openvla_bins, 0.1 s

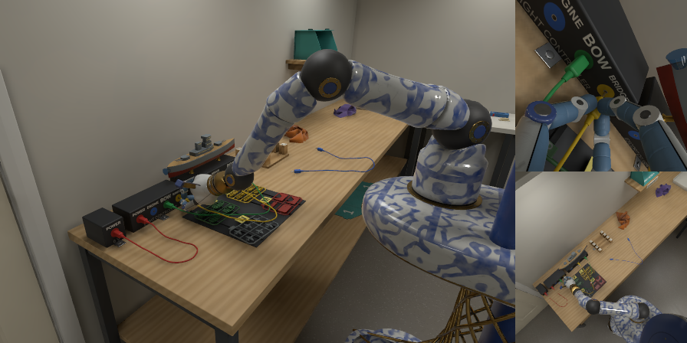R -218 79 984, -69 27 68, 30 -74 60, 5, tips 0 -14 146, 4 2 145, -11 7 146. Base. Camera 514, 0 -91 -41

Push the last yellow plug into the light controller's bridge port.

126 127 129 128 128 128 0 128 128 128 128 128 128 128 128 128 128 128 128
